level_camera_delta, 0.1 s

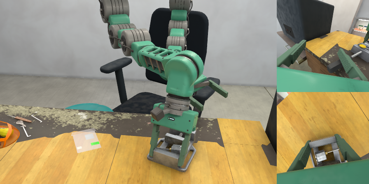R 75 473 540, -17 93 -32, -88 0 48, 72. L 257 431 789, 53 15 -84, -85 18 -50, 104. Base. Camera 496, 0 45 89, 100 0 0

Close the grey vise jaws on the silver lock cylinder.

R497525508503502499489 L545520478501500500500 B500500500
